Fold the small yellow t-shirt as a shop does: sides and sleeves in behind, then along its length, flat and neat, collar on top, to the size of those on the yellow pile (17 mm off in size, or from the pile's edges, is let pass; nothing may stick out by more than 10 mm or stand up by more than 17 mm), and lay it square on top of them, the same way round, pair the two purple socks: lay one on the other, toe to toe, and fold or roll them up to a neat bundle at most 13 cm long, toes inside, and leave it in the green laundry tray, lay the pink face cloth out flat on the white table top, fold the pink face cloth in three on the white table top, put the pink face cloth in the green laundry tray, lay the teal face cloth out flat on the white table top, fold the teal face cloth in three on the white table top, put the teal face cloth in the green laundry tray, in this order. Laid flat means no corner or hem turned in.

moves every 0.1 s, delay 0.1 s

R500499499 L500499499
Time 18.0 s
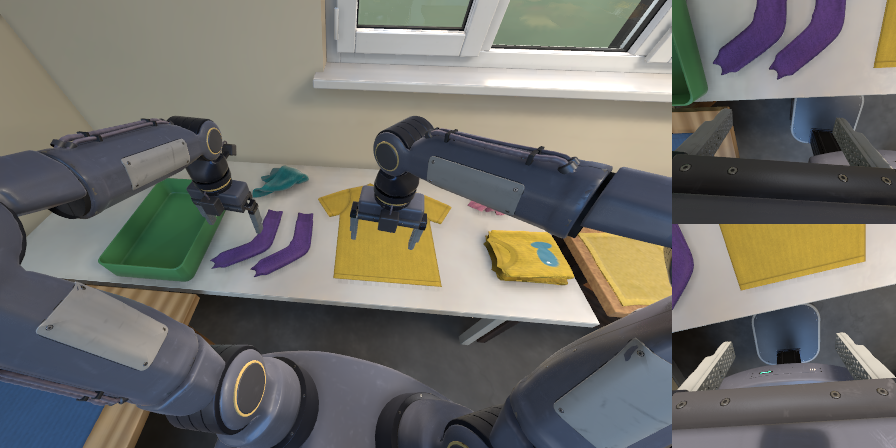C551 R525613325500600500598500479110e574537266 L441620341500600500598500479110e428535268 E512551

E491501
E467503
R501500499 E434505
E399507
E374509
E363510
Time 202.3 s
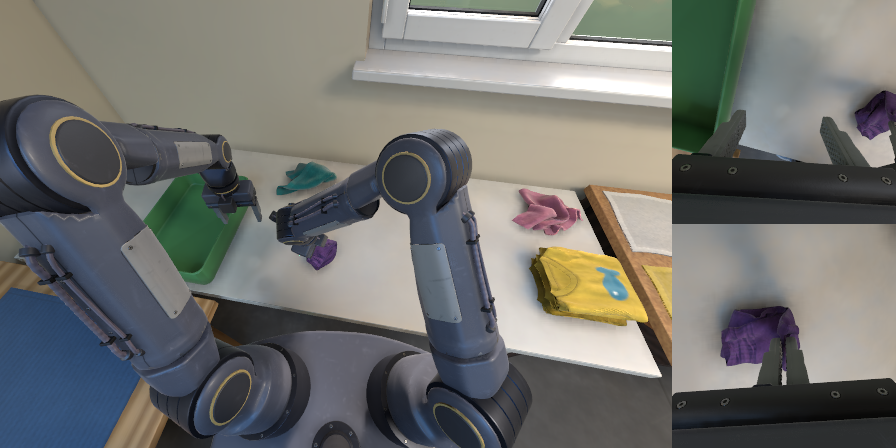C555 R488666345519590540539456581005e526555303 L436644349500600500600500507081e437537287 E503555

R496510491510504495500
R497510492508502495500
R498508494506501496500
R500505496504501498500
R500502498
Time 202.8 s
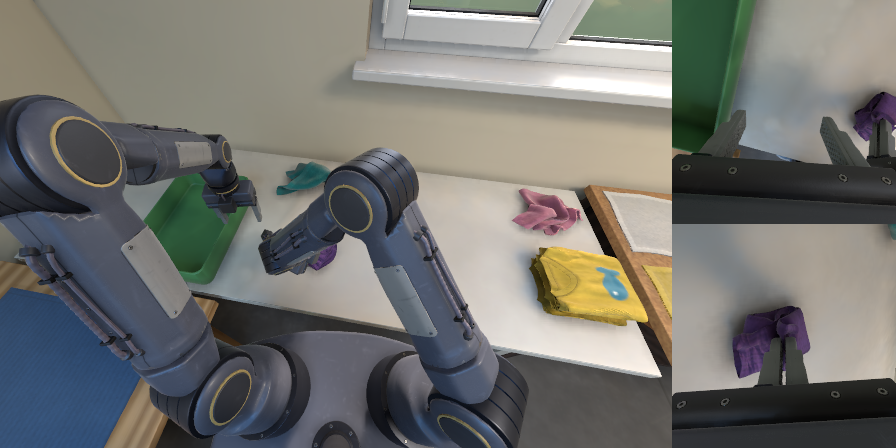C555 R486671341529580552539440570004e511559298 L436644349500600500600500507081e438537287 E503555

R501501499501500500500
hold
hold
hold
R501498499500501500517
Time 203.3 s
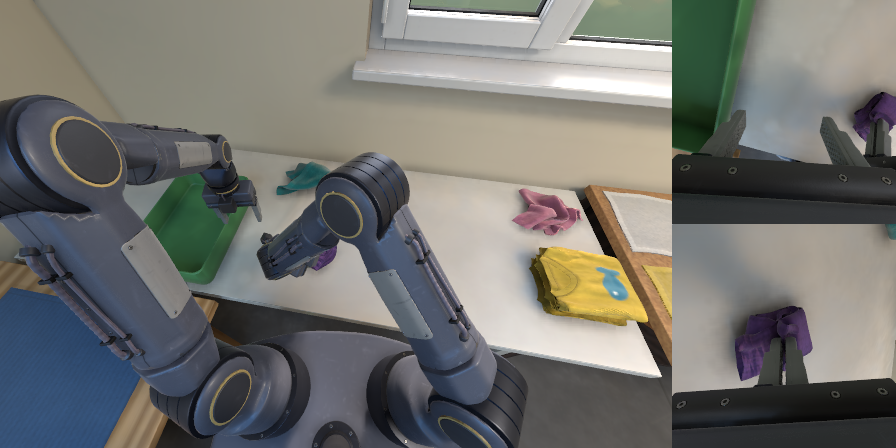C555 R485672341530579554539439569004e509560297 L436644349500600500600500507081e437537287 E503555

R501497499
R500496499
R500497499
hold
R501499499
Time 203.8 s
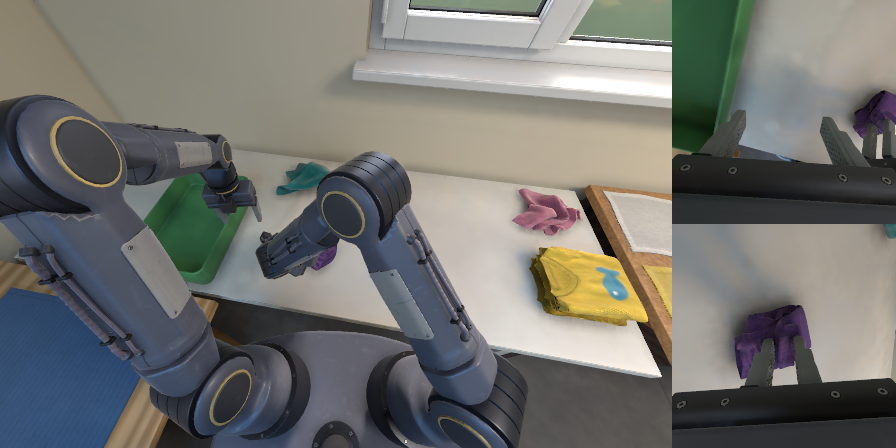C555 R485671341530579553539439569021e509560297 L436644349500600500600500507081e437537287 E503555

R501498499
hold
R500498497
R498497495
R497496492
R496494491
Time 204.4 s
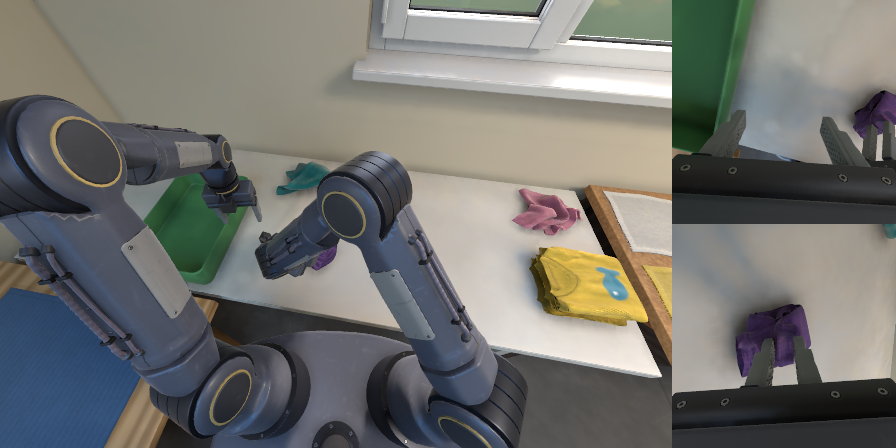C555 R485670340530579553539439569021e509559296 L436644349500600500600500507081e437537287 E503555

R497490491
R497487492
R500487495498500501500
R503489497496500502505
R506487499494500504500
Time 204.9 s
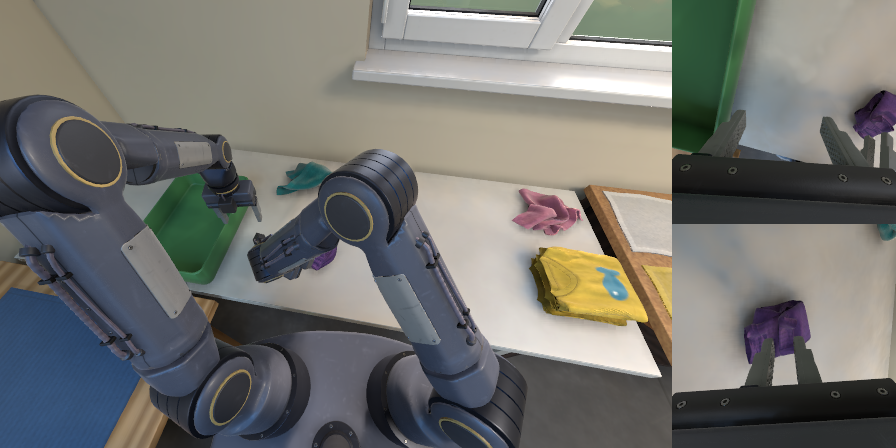C555 R483665337530580553539440569021e511556294 L436644349500600500600500507081e438537287 E503555

R509484498491501505510
R512481497489501507500
R515482496489502507500 L501499499500501500503
R519483496490505507500 L503499499500503500500
R522485496492508506503 L505500498500504500504
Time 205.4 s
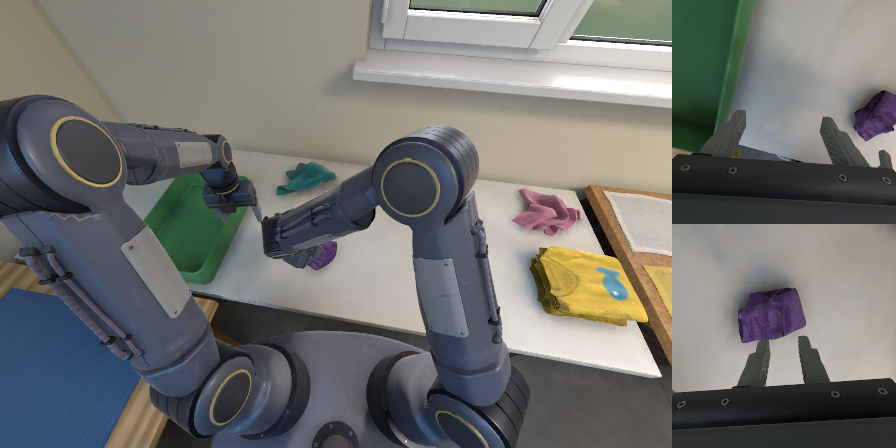C555 R488657336522589539546455577031e527549296 L436644349501600500600499507081e437537287 E503555

R527486497494510506500 L509501497500505500500
R530487497494510505500 L513501497500506500503
R533488497494510505500 L517502497500506500500
R534488498494510505503 L519503497500506500500
R536489498494510505500 L520504496501506500500
